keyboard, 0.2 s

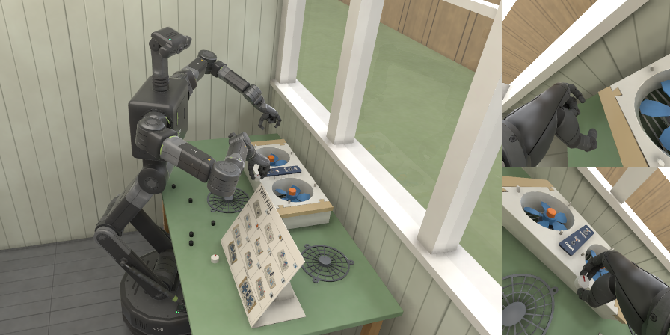R 94 1051 1566, -1 100 0, 87 0 48, 21, tips 14 28 124, 24 65 125, 6 64 126, -10 43 56, -22 42 51. L 161 1044 2003, 0 100 0, -91 0 -42, 39, tips 15 -10 115, 15 -84 117, 7 -43 74, -10 -40 66, -22 -39 59. Base. Camera 2006, 4 54 84, 100 -6 0

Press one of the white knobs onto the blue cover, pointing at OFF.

R> d23 r5 w36 e13 x15
